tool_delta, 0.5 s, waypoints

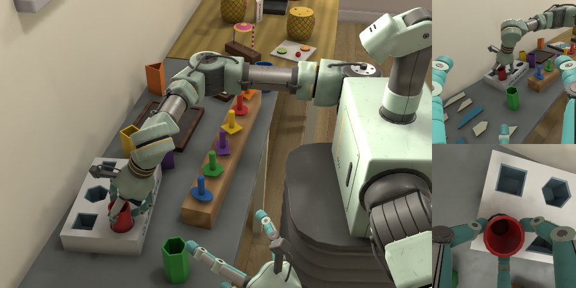R -239 835 775, -41 91 5, 35 11 93, 48, tips 0 -32 146, 27 16 146, -27 16 146. L 10 642 498, -59 14 79, 72 -35 60, 142, tips 0 82 147, 71 -41 147, -71 -41 147. Base. Camera 943, -1 64 77, 100 2 0

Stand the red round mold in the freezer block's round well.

R499500501501500500501t500498500i501501500m499501500 L500500500500500500500 B500500500
